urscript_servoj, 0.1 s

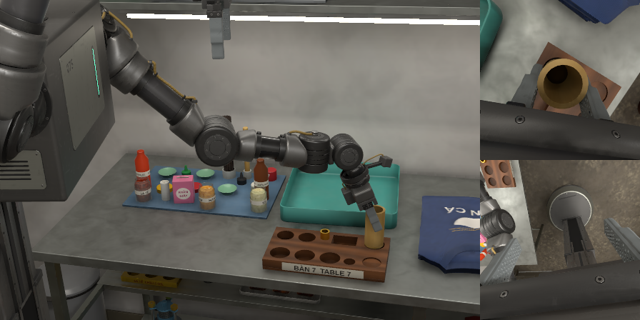R joints 157 -5 -119 99 -37 60 -154, 385 33 656, 0 0 -100, 0 -100 0, 110. L joints 38 5 11 47 2 -63 -6, 702 363 98, 37 4 -93, 13 -99 1, 46. Torso joints 923. Base. Camera 531 -1203 1004, -9 90 -42, 100 8 -5
servoj([2.7433, -0.0855, -2.0746, 1.7252, -0.6539, 1.0518, -2.6857]) # right
rq_move(0) # right
servoj([0.6651, 0.0786, 0.1902, 0.8132, 0.0329, -1.1058, -0.1121]) # left
rq_move(148) # left
set_torso([0.923])
set_base([0.000, 0.000, 0.0000])

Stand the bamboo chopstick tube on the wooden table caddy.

servoj([0.6739, 0.0808, 0.1909, 0.7685, 0.0310, -1.0693, -0.1112]) # left
rq_move(155) # left
set_base([0.000, 0.000, -0.0001])
